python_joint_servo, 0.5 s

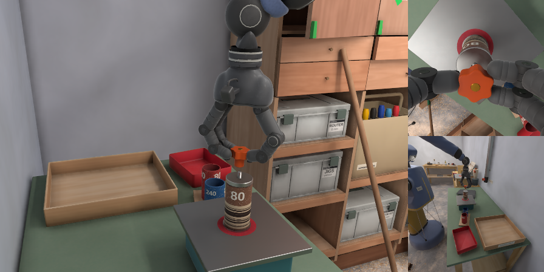R joints 155 5 -143 104 -33 53 -149, 702 2 1062, 0 0 -100, 90 -44 0, 25, tips 0 -26 158, 15 21 160, -15 23 160. Torso joints 468. Camera 727 656 1338, 7 -94 -34, -100 -8 2
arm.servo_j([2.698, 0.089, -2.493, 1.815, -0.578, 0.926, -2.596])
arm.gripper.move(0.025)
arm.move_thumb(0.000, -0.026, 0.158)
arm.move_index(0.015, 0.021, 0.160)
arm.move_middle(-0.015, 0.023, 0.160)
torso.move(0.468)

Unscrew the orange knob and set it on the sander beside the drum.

arm.servo_j([2.549, 0.106, -2.346, 1.661, -0.851, 0.912, -2.409])
arm.gripper.move(0.011)
arm.move_thumb(0.000, -0.018, 0.154)
arm.move_index(0.015, 0.015, 0.158)
arm.move_middle(-0.015, 0.013, 0.155)
